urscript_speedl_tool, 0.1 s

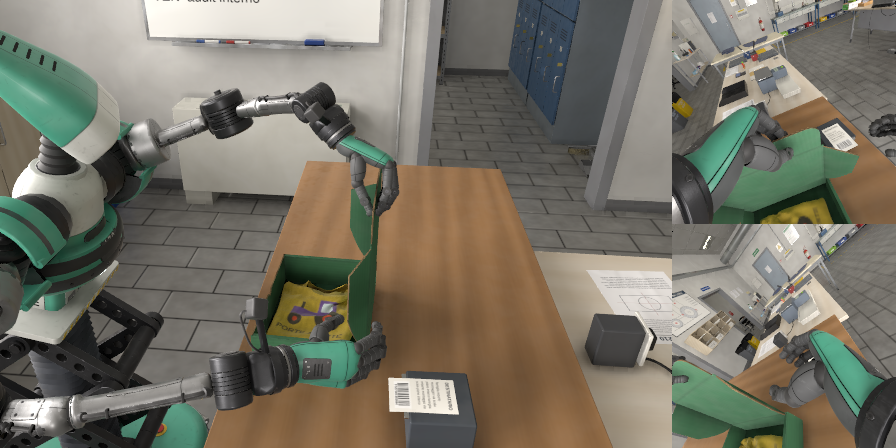R 36 565 674, 38 18 91, 92 1 -39, 45, tips 14 17 124, 21 77 125, 4 77 125, -13 78 122, -27 80 109. L 74 463 874, 6 92 -38, -99 11 12, 0, tips 15 -39 124, 20 -53 125, 4 -53 125, -12 -52 122, -28 -53 109. Base. Camera 1597, 0 49 87, 100 -1 0

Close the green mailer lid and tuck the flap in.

speedl(in_tool([0.000, 0.000, 0.000, 0.00, 0.00, 0.00]), a=5) # right
rq_move(134) # right
set_thumb([0.000, 0.000, 0.000]) # right
set_index([0.000, 0.000, 0.000]) # right
set_middle([0.000, 0.000, 0.000]) # right
set_ring([0.000, 0.000, 0.000]) # right
set_little([0.000, 0.000, 0.000]) # right
speedl(in_tool([0.025, -0.014, 0.011, 0.07, -0.02, -0.15]), a=5) # left
rq_move(255) # left
set_thumb([0.000, 0.000, 0.000]) # left
set_index([0.000, 0.000, 0.000]) # left
set_middle([0.000, 0.000, 0.000]) # left
set_ring([0.000, 0.000, 0.000]) # left
set_little([0.000, 0.000, 0.000]) # left
set_base([0.000, 0.000, 0.00])
